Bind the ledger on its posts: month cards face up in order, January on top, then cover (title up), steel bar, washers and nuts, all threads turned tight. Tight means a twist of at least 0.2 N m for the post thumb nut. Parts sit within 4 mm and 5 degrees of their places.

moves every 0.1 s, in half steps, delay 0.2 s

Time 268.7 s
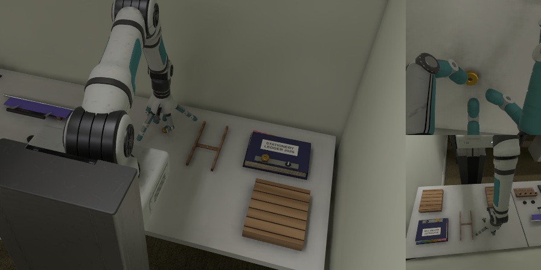C544 R467777550500600500451500587036t500474632i613463629m515521632r485521633l387463629e460631491

hold
hold
hold
R504498497
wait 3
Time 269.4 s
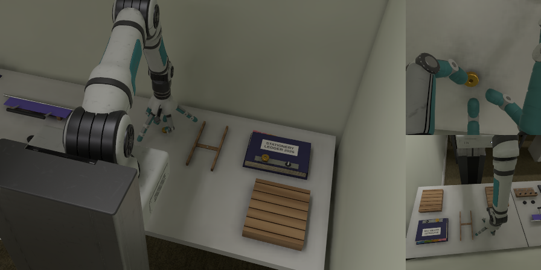C544 R468777550500600500451500587036t500474632i613463629m515521632r485521633l387463629e460631491

R502506498
R502516498
R503524495
R503528495
R501522496
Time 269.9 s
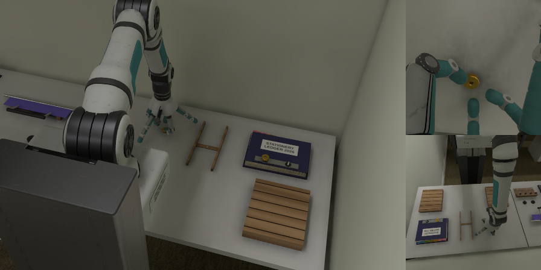C544 R468780550500600500451500587036t500474632i613463629m515521632r485521633l387463629e461634492

R502510498
hold
R502500498
Rt500501500m499499500r501499500
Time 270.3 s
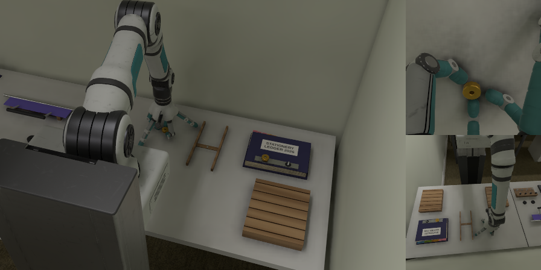C544 R468784550500600500451500587036t500474632i613463629m515521632r485521632l387463629e461637493

Rt500505500m498496500r502496500
hold
Rm498496501r502496501
Rt500504501m497497501r503497501
Rm497497501r503497501
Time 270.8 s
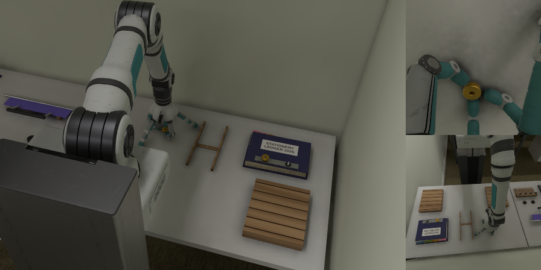C544 R468784550500600500451500587029t500478632i613463629m513518632r487518632l387463629e461637493

Rt500501500m497496500r502498500
Rt500498500m497496500r500500499
Rt500501499m499499499r501499499
Rt500504498i498501502m499499498r502497498l502501501
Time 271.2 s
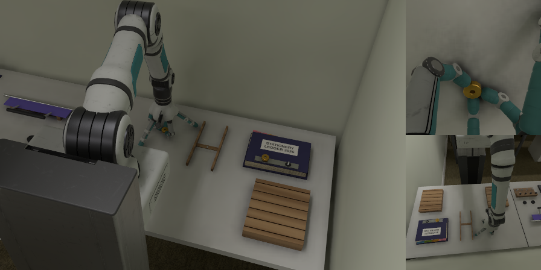C544 R468784550500600500451500587023t500480633i613463629m511515633r488516633l387463629e461637493

Rt500505497i495502505l505502505
Rt500505498i494502505m499498499l506502505
R502498498i494502505l506502505
R501492496t500503499i494502505m499498499l507502505
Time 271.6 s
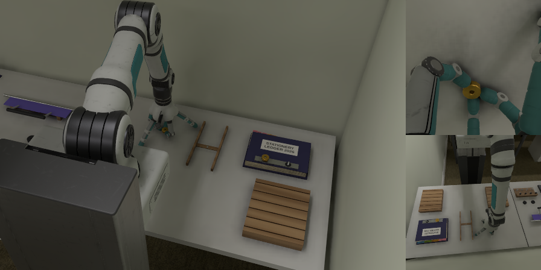C544 R468784550500600500451500587022t500481632i610464632m510514632r489516632l390464631e461637493

R499484496t500503498i494502505r502496498l505501504
R500468498i494502505l503501502
R504452497i494502504
R524446488500504500500
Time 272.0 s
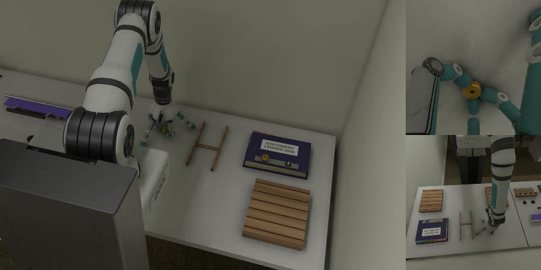C544 R468782550500600500451500587022t500481633i604467637m510514633r489516633l399467639e461634492

R549450476500510500500
R574466466500516500500i497501502r501496498
R591482460500518500500i496501502
R598492455500518500500
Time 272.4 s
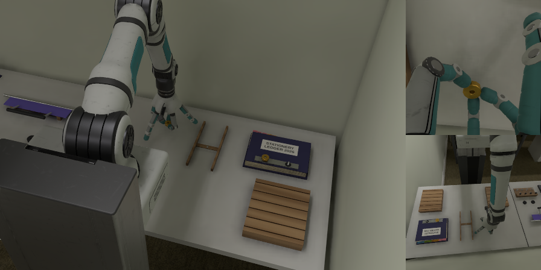C544 R475771547500600500456500590022t500481633i598468640m510514633r489516633l402468642e466624488

R598492453500520500500
R598490453500520500500i498501501
R598490455500520500500
R598490455500520500500
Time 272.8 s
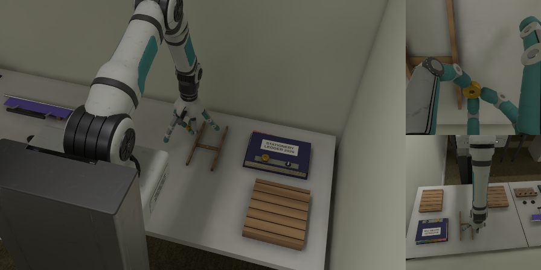C544 R496770537500600500470500595022t500481633i594469643m510514632r488516633l403468642e479621483

R596492455500518500500
R596492455500518498500
R596492455500520498500
R596490455500520500500
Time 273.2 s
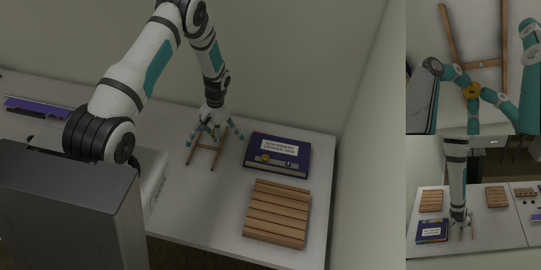C544 R518768527499600501484499599022t500481633i593470643m510514632r488516633l403468642e492620477

R596490453500520500500
R596492453500520498500
R596492455500520498500
R594490455498520500500
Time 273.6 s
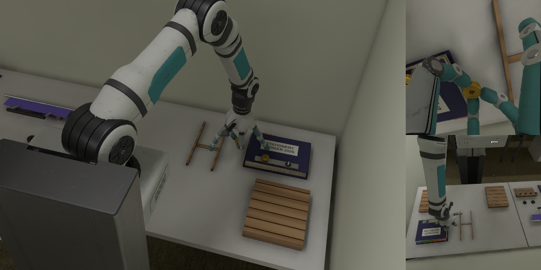C544 R539766517499600501499499600022t500481633i593470643m510514632r488516633l403468642e503621469

R596490455500520500500
R596492455500518498500
R593492458500518498500
R575502464500516500500
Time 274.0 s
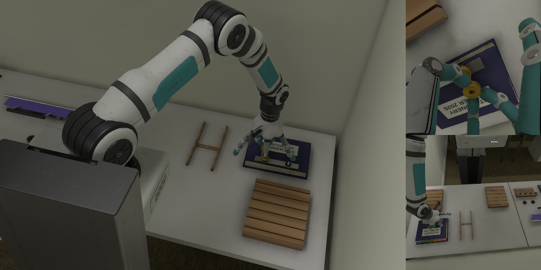C544 R561765507499600500514500599022t500481633i593470643m510514632r488516633l403468642e513625461

R555516473500512500500
R526520486500506498500
R507514495
R498506498
